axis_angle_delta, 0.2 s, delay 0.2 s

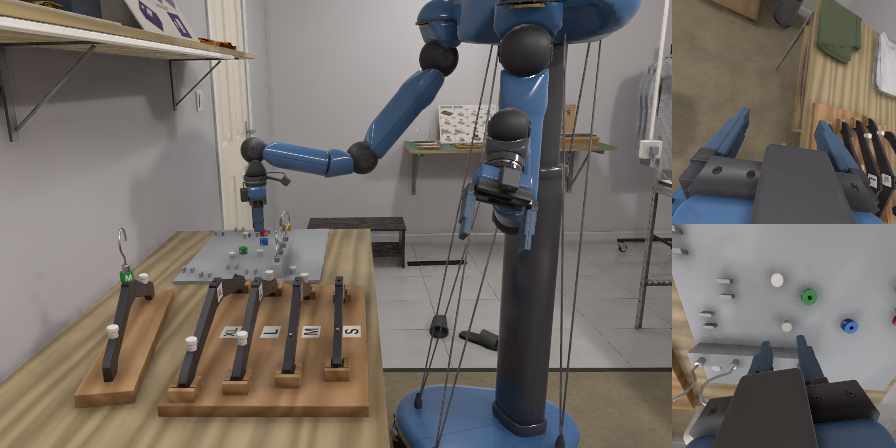R 629 -260 108, 0 0 -100, -5 -100 0, 36. L 335 538 259, 40 50 -77, 91 -31 27, 94. Base. Camera 835 1338 528, -26 -93 -25, -96 27 -2

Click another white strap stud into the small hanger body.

right position: -0.1 -0.5 -3.3; rotation: -0.32 0.66 0.68 0.1
left position: 0.0 0.0 0.0
base: 0.0 0.0 0.0
